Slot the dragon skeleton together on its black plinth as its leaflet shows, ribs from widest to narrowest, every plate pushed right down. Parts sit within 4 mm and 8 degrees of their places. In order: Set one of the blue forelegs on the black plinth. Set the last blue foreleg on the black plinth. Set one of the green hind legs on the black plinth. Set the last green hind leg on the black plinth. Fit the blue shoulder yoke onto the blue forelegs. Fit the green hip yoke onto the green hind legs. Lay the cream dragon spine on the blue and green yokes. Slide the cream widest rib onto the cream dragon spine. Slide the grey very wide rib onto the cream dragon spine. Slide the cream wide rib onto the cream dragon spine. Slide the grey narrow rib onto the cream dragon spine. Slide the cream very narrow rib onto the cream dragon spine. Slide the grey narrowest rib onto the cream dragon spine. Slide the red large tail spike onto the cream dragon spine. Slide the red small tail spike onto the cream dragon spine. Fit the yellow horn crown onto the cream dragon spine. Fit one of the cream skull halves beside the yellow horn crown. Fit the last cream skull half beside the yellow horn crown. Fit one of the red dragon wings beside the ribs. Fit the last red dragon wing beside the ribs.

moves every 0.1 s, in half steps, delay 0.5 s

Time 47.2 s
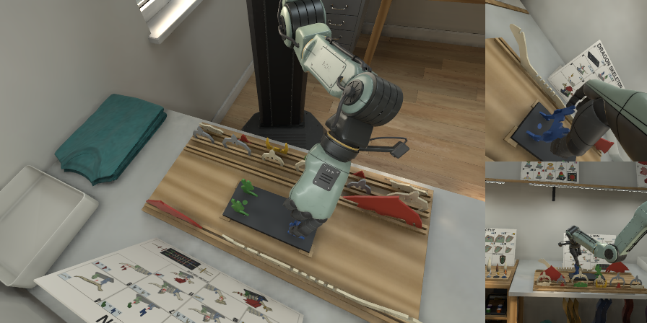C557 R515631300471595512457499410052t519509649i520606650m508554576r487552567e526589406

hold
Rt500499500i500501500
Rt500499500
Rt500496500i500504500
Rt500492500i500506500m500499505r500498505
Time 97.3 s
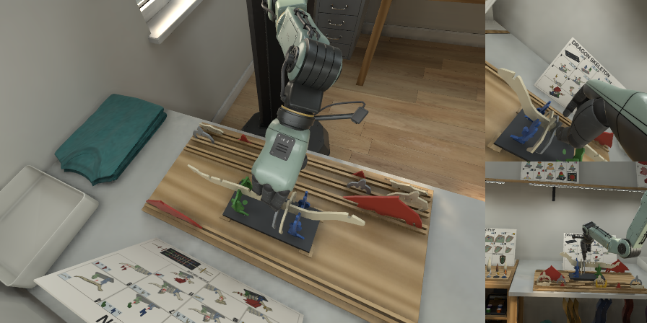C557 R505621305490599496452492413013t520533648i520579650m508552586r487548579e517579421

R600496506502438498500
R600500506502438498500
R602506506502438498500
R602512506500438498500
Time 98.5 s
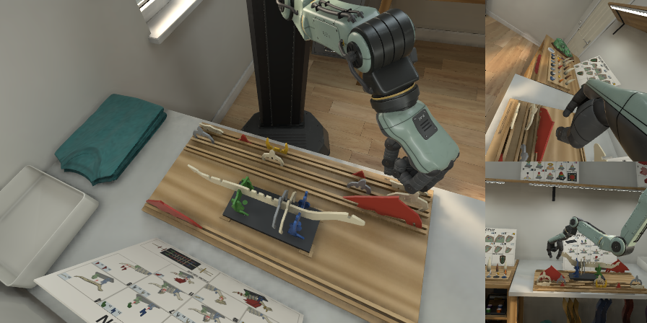C557 R566616308497600491565495424013t520533648i520579650m508552590r487548580e525577417

R502522500
R498512500
hold
hold
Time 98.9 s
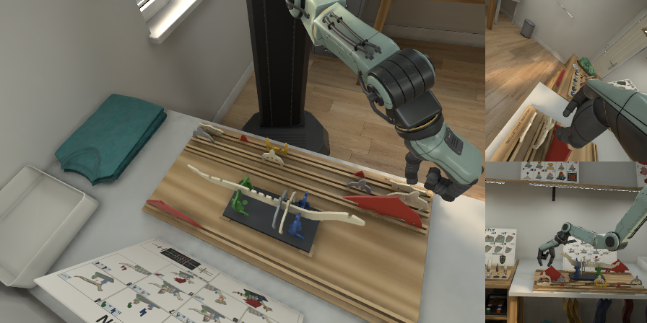C557 R580628309500600491586495449013t520533648i520579650m508552590r487548580e529571409

hold
R500506502
R500512502
R500518502
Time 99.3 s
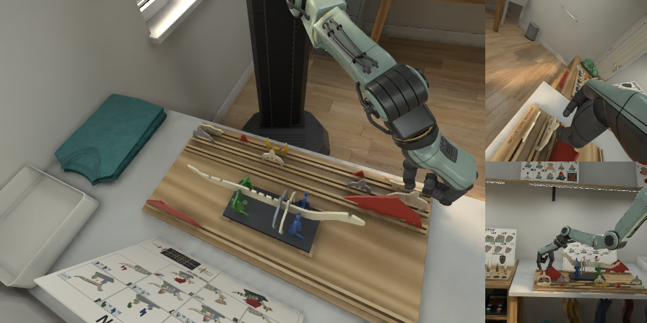C557 R580632309501600491587495451013t520533648i520579650m508552590r487548580e530570407

R500522500
R500524502
R500520500t500501500i500497499
R498514500t500504501i501494500
R498508500t500504500
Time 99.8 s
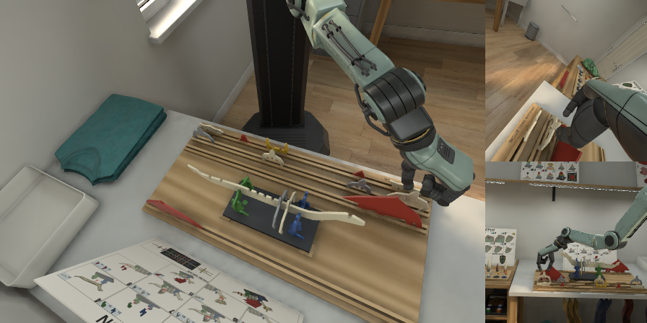C557 R580634309501600491587495451013t520533648i520579650m508552590r487548580e530571408

R500504500t500504500i501495500
Rt500505500i501494500
Ri500494500
Rt499504500i500495500
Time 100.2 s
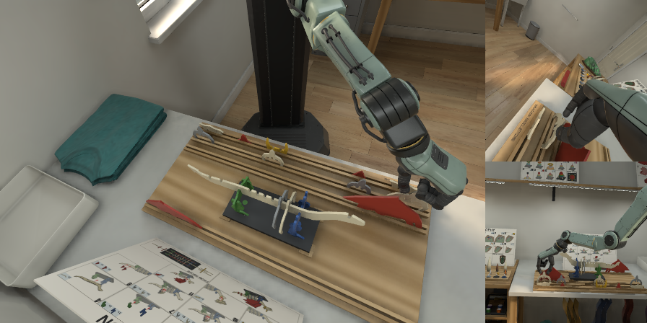C557 R580639309501600492587495451012t520534648i520578650m508552590r487548580e530570407

Rt500503499i500497499
Rt500506497i501493497m500500497r500500498
Rt501509497i501491496m500499496r500500496
hold
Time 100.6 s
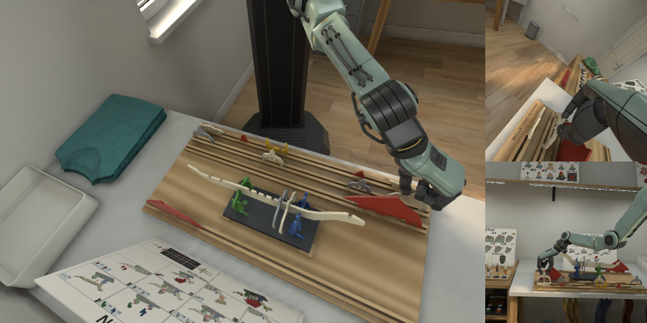C557 R580640309501600491587495451004t520539649i522571651m508552590r487548580e530570407

R500498500t501510498i501492498m500500496r500500496
R500488500m500500496r500500497
R500478500m500500496r500500497
R500464500t501508498i502490497m500500496r500501497
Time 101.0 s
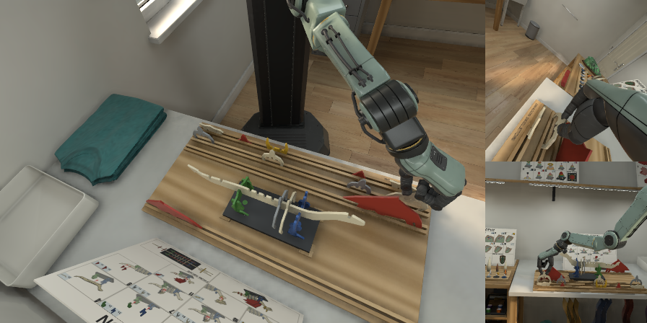C557 R580640309501600491587495451002t519540648i521569650m508552588r487548579e530570407

R498450502500502500500t501508498m500500496r500501497
R494432500500508500500
R486418499500514500500m500500497r500501497
R470410500500526500500
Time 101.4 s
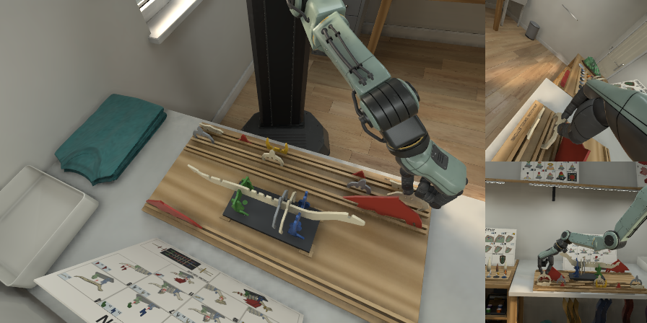C557 R580638309501600491587495451000t519542648i522569650m508552583r487549574e530570407

R452410498502536500500m500501498r500501498
R436420497502546500500r500501498
R422430496502556500500
R410446497502560500500m500501499
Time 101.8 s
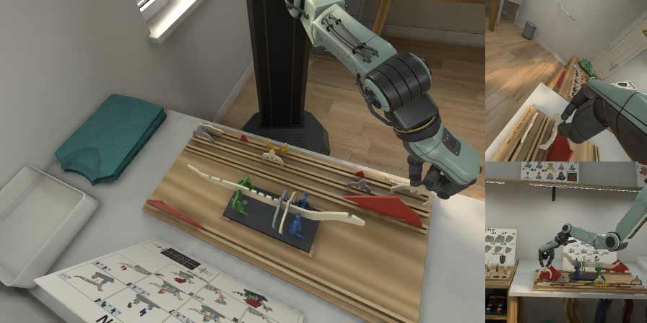C557 R579625309501600491585494447000t519542649i522568650m508552579r487550570e529572409

R402456497500560502500
R398472496500562502500
R394480496502562502500
R394490496502562502500
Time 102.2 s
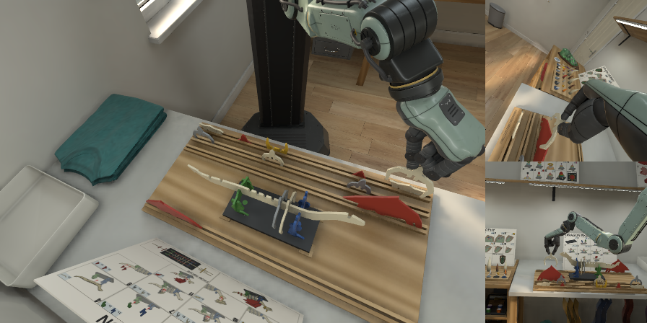C557 R568607309499600491565494424000t519542649i522568650m508553577r487551568e527575413

R392500496502562502500
R394510496502560504500
R394516494500558504500
R396526494500550502500
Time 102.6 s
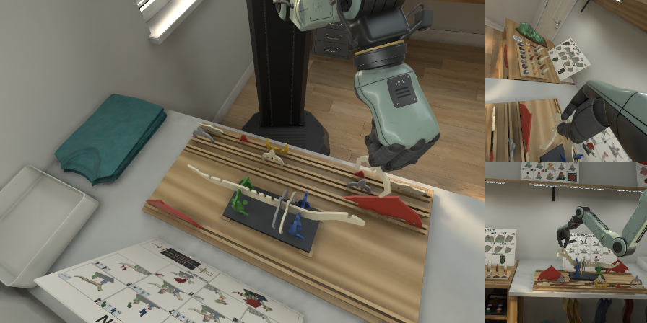C557 R546598308496600493524494403000t519542649i522568650m508554576r487551567e524577418

R400536496500542502500
R414550498500530502500
R434560499500520502500
R462562499
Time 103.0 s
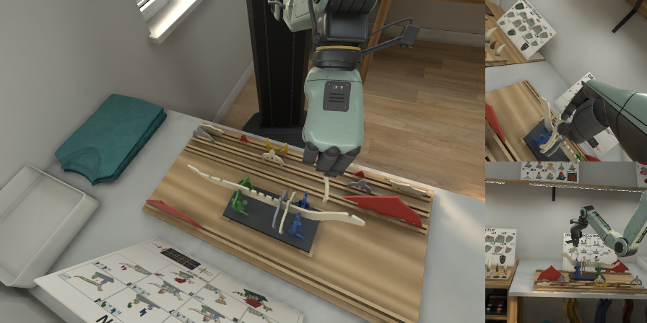C557 R522598308493600497479495402000t519542649i522568650m508554576r487551567e521578418

R488556499500504502500t502509497
R498542500
R500528500500500502500
hold
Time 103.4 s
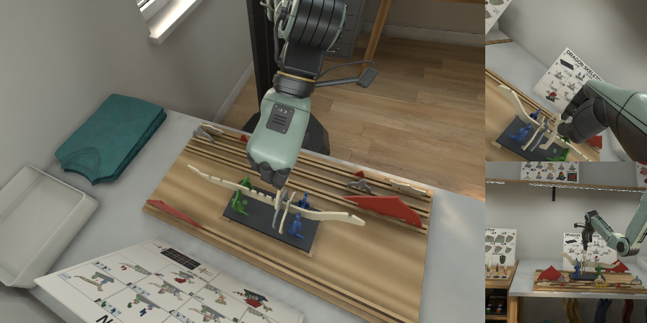C557 R502607307492600499453496412000t519542649i522568650m508554576r487551567e517578418

R500504502
hold
hold
hold
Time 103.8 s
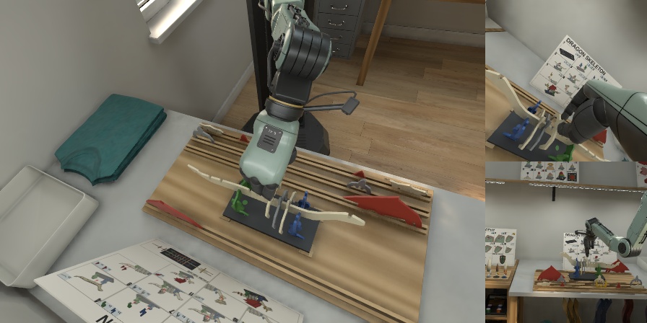C557 R499618307492600500450495414000t520542648i522569650m508554576r487551567e515579420

R500498500498500502500
R500496500496502504500
R500498500
R500504500498500502500
R500510500
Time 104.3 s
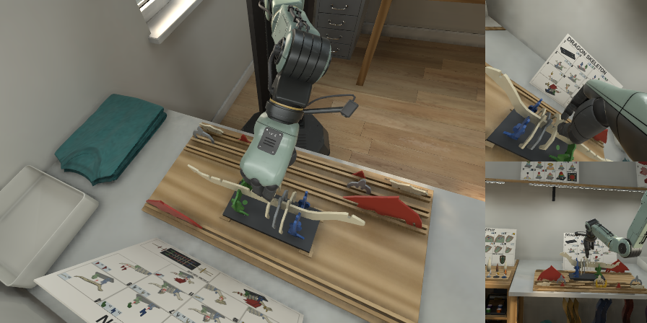C557 R499619307491600500450495414000t520542648i522569650m508554576r487551567e516579421

R500510500
R500510500
R500510500
R500510500
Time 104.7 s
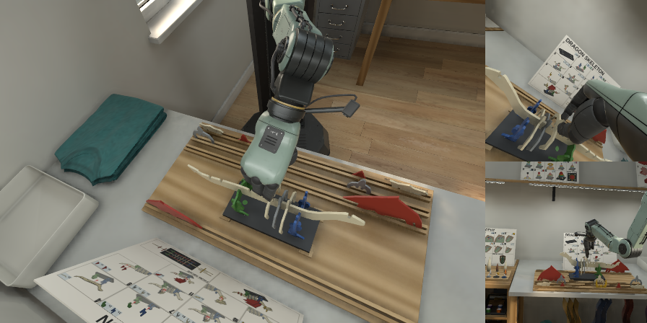C557 R499619307489599497449492414000t520542648i522569650m508554576r487551567e516579421

R500510500
R500510502
R500510500
R500510500
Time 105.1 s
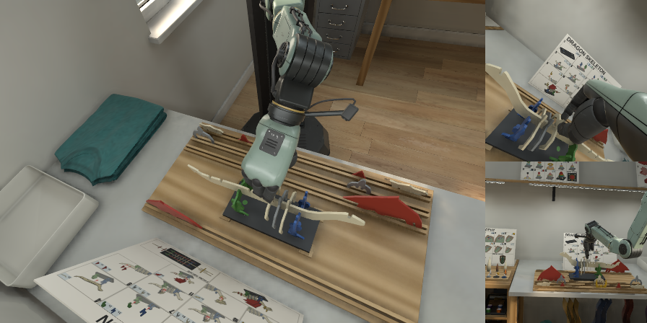C557 R499621307489599497449492414000t520542648i522569650m508554576r487551567e516580422

R500510500
R502510500
R502510500
R500508500
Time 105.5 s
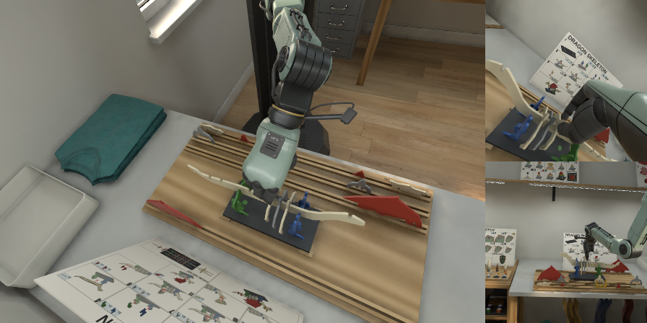C557 R499623307489599497449492414000t520542648i522569650m508554576r487551567e516580422

hold
hold
Rt503508498i501491497
hold
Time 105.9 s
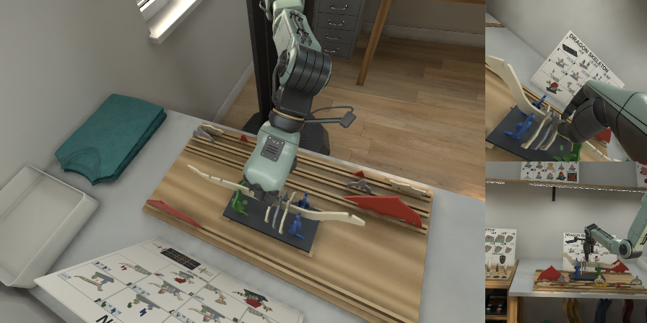C557 R499625307489599497449492414000t520542648i522569650m508554576r487551567e516580423

hold
Rt501504499i501496499
R500500500t499500500i501500500
Ri500501500
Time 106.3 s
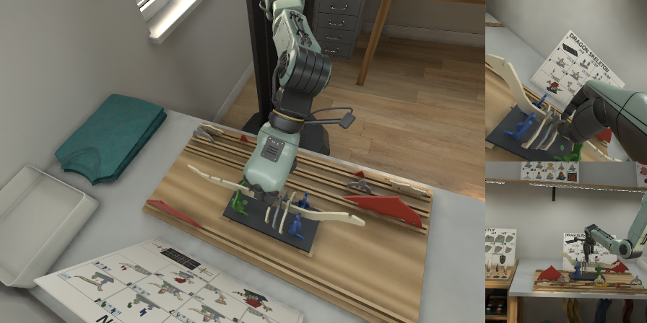C557 R499626307489599497449492414000t520542648i522569650m508554576r487551567e516580423

Rt500499500
Ri499501500
Rt501499500i500501500
Rt500495500i499506500m500500501r500500501
Rt500492500i499509500m500500502r500498506
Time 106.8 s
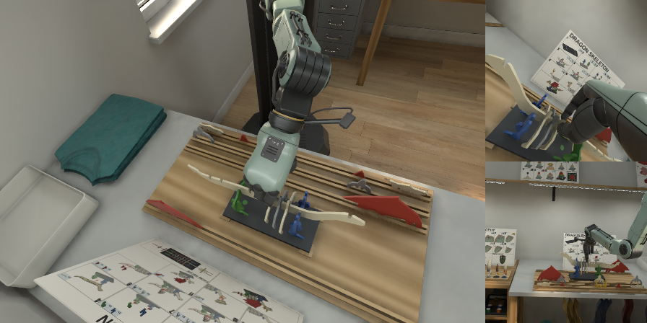C557 R499626307489599497449492414002t520541648i522569650m508554576r487551567e516580423

Rt500494500i499507500m500499508r500499507
Rt500498500m500499505r500499508
R500496502m499499508r500499506
R500488502m499500506r500499505
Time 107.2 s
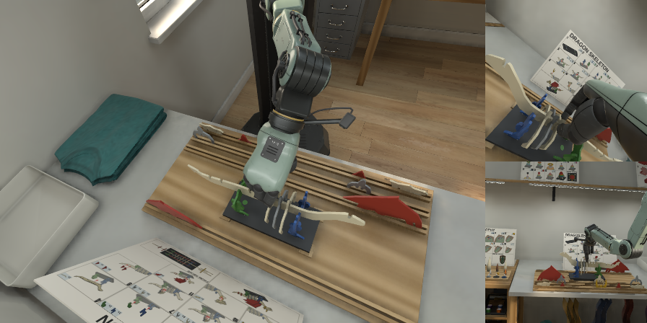C557 R499626307489599497449492414004t520540649i522571650m508554576r487551567e516580423

R500476500m500500506r500499503
R498462502
R491456511500494500500m500500502r500500501
R476458532500486502500
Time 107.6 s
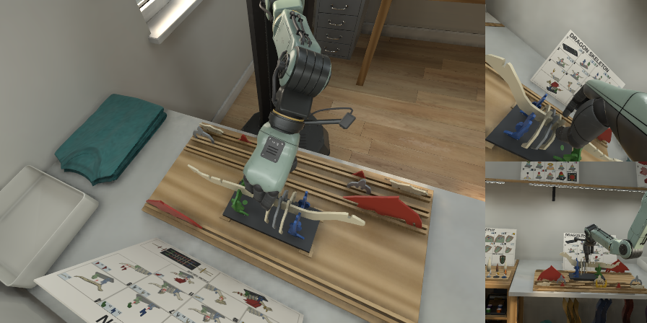C557 R499626307489599497449492414014t520533649i521579650m508553582r487550574e516580423

R460468555500476504500
R447478570500464506500
R442488576499456508500
R446498572499454508500
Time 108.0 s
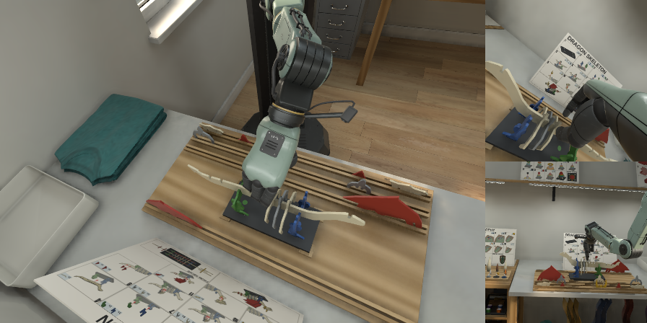C557 R499621307489599497449492414013t520534649i521579650m508552588r487548579e516580423

R451504566500456506500
R451506563502456506500
R449508562501454508500
R449510564499454508500
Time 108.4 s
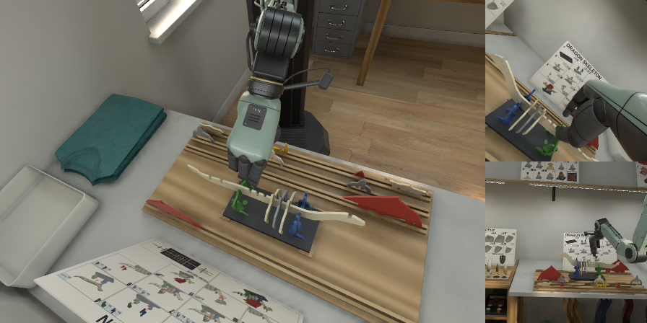C557 R491613318487599494466490406013t520534649i521579650m508552589r487549580e512584433

R451512566499456508500
R449514566499454508500
R447518568501452508500
R445522570501450508500
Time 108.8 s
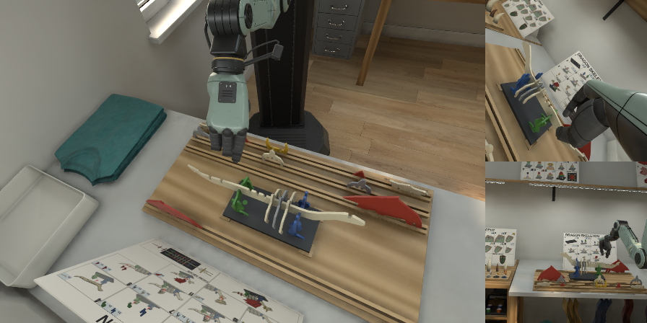C557 R480613333484598488501488401013t520534649i521579650m508552589r487549580e510587447

R442526572501448508500
R440530576503446508500
R444536572503450508500
R449542564503456508500
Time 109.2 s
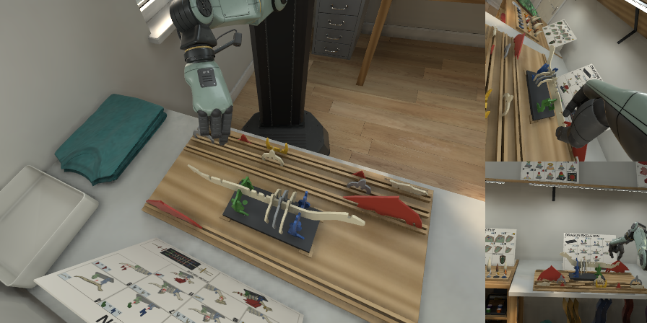C557 R469616347483597481536488408013t520534649i521579650m508552589r487549580e508588453

R460544549504468506500
R474542532504480502500
R487536519504488502500
R495524508
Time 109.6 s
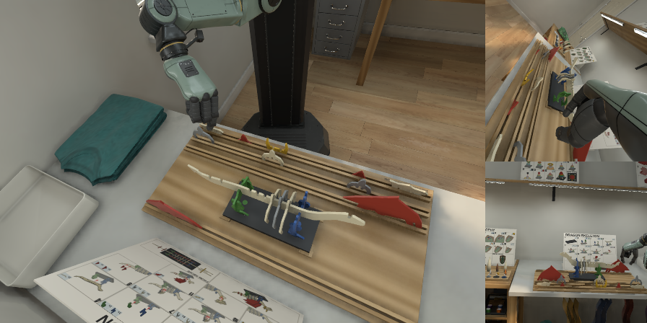C557 R456621363486595473570491429013t520534649i521579650m508552589r487549580e502587452

R500512500
hold
R500502500
hold
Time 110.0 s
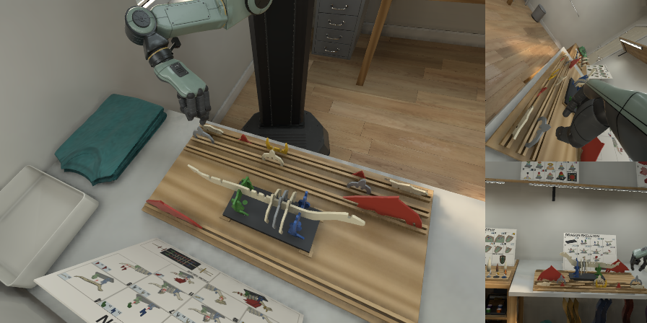C557 R448630374489595470586494449013t520534649i521579650m508552589r487549580e496586450

hold
R500504500
R500512500
R498518500
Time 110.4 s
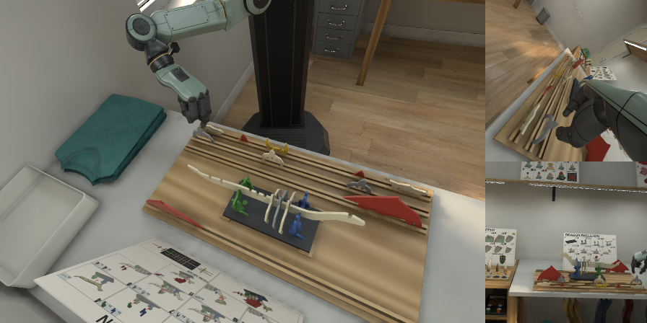C557 R447633375489595470587495451013t520534649i521579650m508552589r487549580e495585450

R498522500
R500524500
R502522500t500501500i500497500
R500516500t499505500i500494500
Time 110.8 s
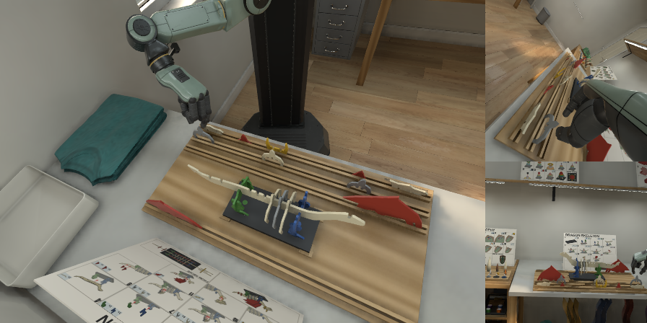C557 R447634375489595470587495451013t520534649i521579650m508552589r487549580e495585450

R500508500i500494500
Rt500504500i501493500
Rt500504500i501494500
Rt500504500i501494500
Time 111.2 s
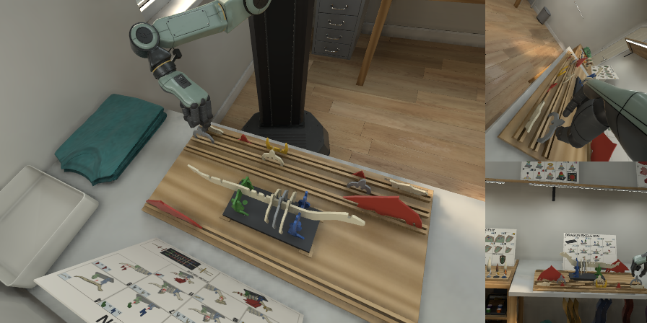C557 R447639375489595471587495451013t520534649i521579650m508552589r487549580e495585450

Rt500499500i500498499
Rt501503499i501494498m500500499r500500499
Rt501507498i501491497m500500496r500500496
Rt501510497i501491497
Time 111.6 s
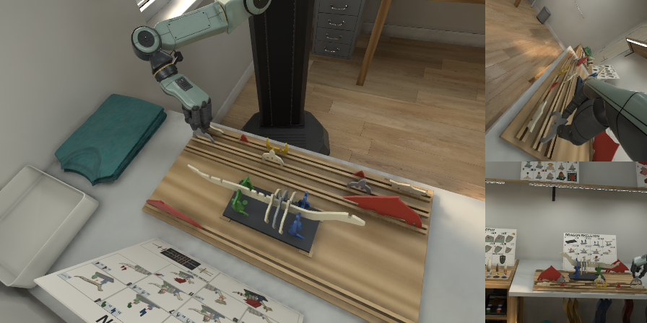C557 R447641375489595471587495451004t519539649i521572651m508552589r487549580e495585450

Rt501510497i501491497m500500496r500500496
Rm500500496r500500497
R500492500m500500496r500500497
R500480500m500500496r500500497
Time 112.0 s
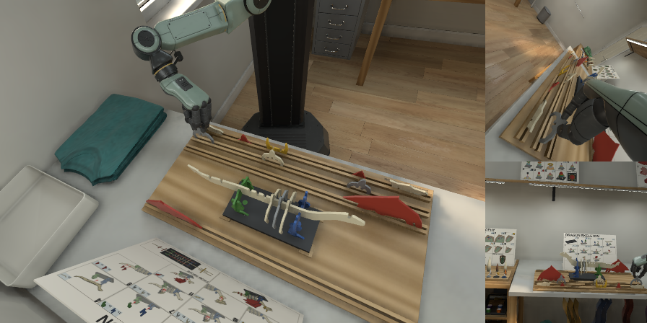C557 R447641375489595471587495451003t520539649i522569650m508553589r487549579e495585450

R502464498500502498500m500500496r500501497
R505450492500506498500
R518438475500512500500m500500497r500501497
R531434458500522500500m500501497r500501497
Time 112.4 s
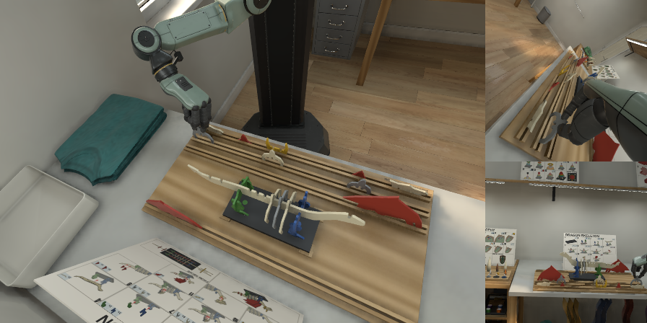C557 R447641375489595471587495451002t520540648i522568650m508553583r487549574e495585450

R542438443502534500500
R551444434500542500500
R553452430498548500500m500500499r500501499
R551460432500552500500
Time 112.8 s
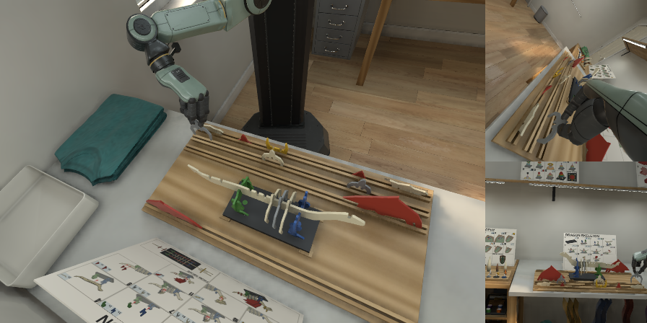C557 R448631373488595471585495448002t520540648i522568650m508553579r487550571e496586450

R551466432500550500500
R549472432498548502500
R549478432498548502500
R549480432498548500500
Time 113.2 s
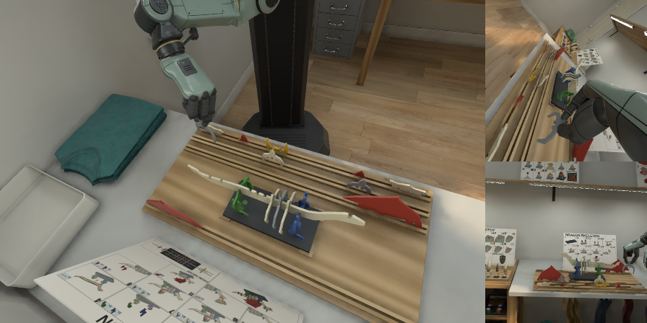C557 R457618361481595477568496427002t520540648i522568650m508554576r487551568e502587451

R549482432498548500500
R552486428500548502500
R552488426500550502500
R554494424500550502500
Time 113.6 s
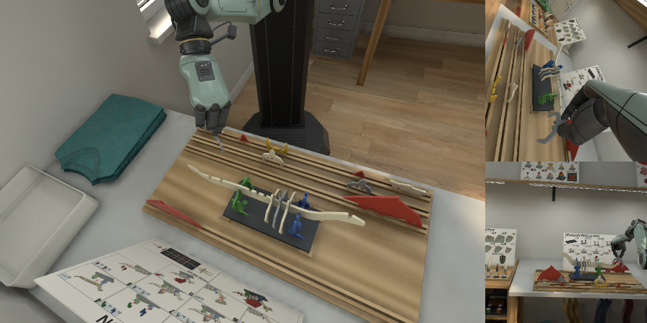C557 R468611346473595487535497407002t520540648i522568650m508554576r487551567e507587450

R556502420500550502500
R554512422500548502500
R549526430500540500500
R538538447498530500500
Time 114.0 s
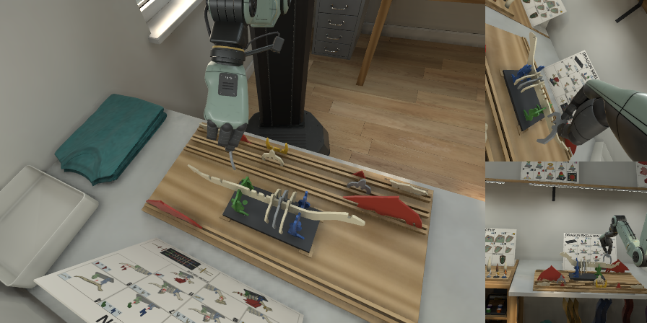C557 R479607331470595498499497400002t520540648i522568650m508554576r487551567e510586442

R522544470498520502500
R511538487500510500500
R502526496
R500516500
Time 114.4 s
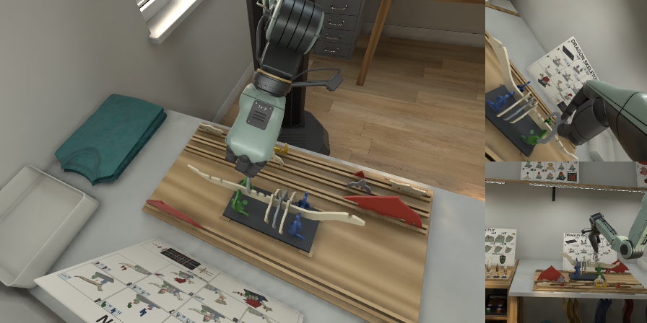C557 R491609315471595510462498407002t520540648i522568650m508554576r487551567e514580423

hold
hold
hold
R500502502498500502500
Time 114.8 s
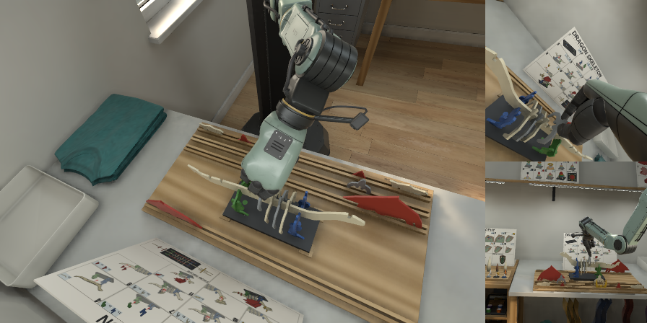C557 R496617308472595513450498413002t520540648i522568650m508554576r487551567e518576414

R498504502496500504500
R500508502496498502500
R500510500
R500510500
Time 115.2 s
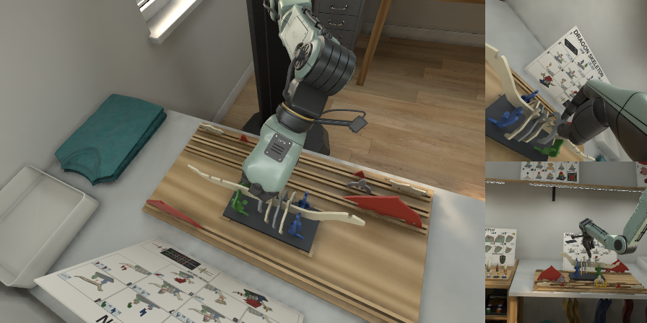C557 R496619308472595513450498413002t520540648i522568650m508554576r487551567e518576414

R500510500
R500512500
R500510500
R500510500
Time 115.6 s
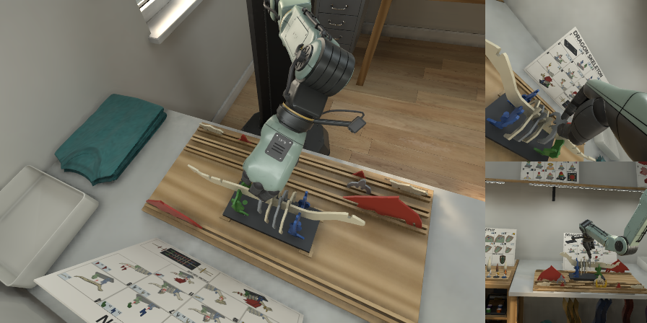C557 R495620309471595511451495413002t520540648i522568650m508554576r487551567e518577416

R500510500
R500512500
R500510500
R500510502
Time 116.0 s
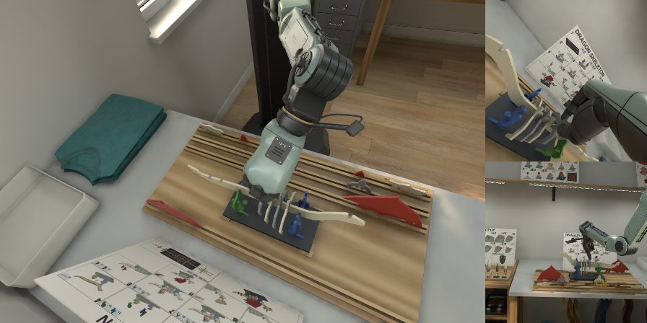C557 R495622309471595511451495413002t520540648i522568650m508554576r487551567e518577416

R500510502
R500512500
R500512500
R500508500
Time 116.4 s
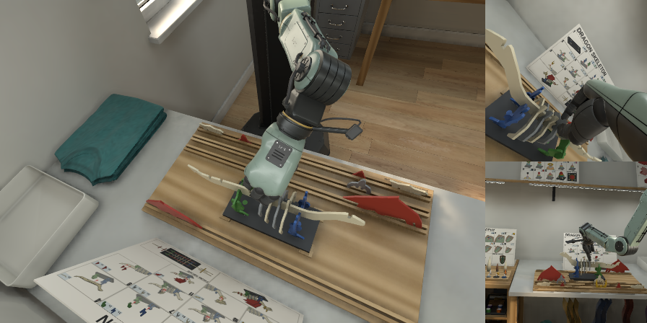C557 R495625308471595511451495413002t520540648i522568650m508554576r487551567e518577417

hold
hold
R500502500t501506498i501494498
Rt500502500i500498500
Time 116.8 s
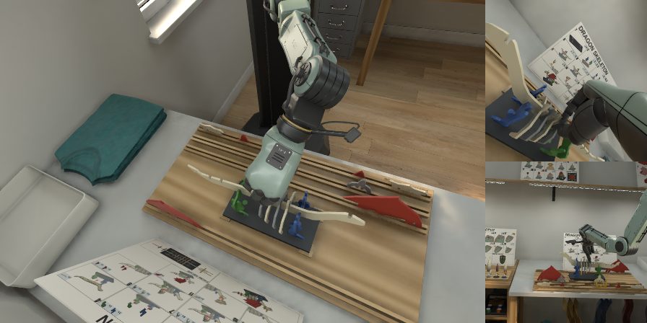C557 R495627309471595511451495413002t520540648i522568650m508554576r487551567e518577417

R500500500t500499500i500501500
hold
Rt500499500
Ri500501500
Rt500497500i499504500
Rt501493500i499510500m500500502r500499504
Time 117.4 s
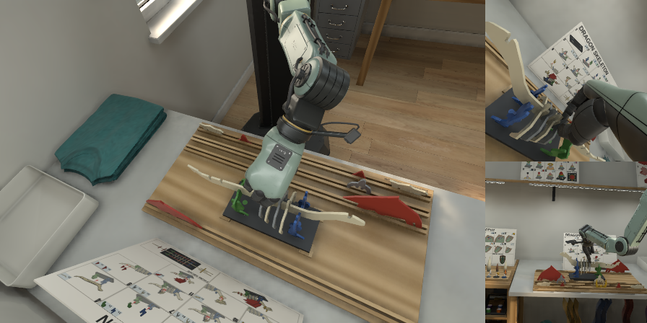C557 R495627308471595510451495413003t519539648i521569650m508554576r487551567e518577417

Rm500499509r500499506
Rt500497500i499505500m500500507r500499507
Rt500501500m500500504r500499507
R500490500m500498505r500499506
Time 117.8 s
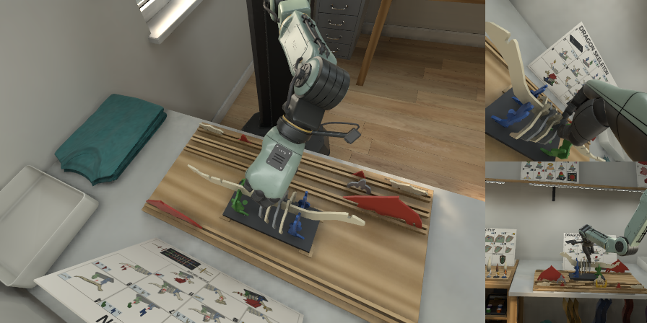C557 R495627309471595511451495413005t519538648i522570650m508554576r487551567e518577417

R500480502m500498505r500499504
R500468502r500499502
R502462506500498500500m500501502
R502466520500490498500m500501502
